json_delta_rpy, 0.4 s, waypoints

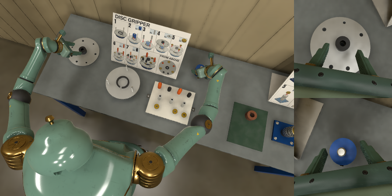R 642 -479 907, 46 22 -86, 43 -90 0, 80. L 661 270 935, 43 -41 -81, -70 -71 -2, 65. Base. Camera 106 -219 2007, 28 3 -96, 13 -99 1

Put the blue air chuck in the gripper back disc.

{"right": {"position": {"x": 0.7, "y": 0.0, "z": -0.4}, "rotation": {"roll": 0.0, "pitch": -0.5, "yaw": 0.4}, "grip": 0.42}, "left": {"position": {"x": 0.0, "y": 0.0, "z": -0.1}}, "base": {"forward": 0.0, "left": 0.1, "turn_left": 0.0}}
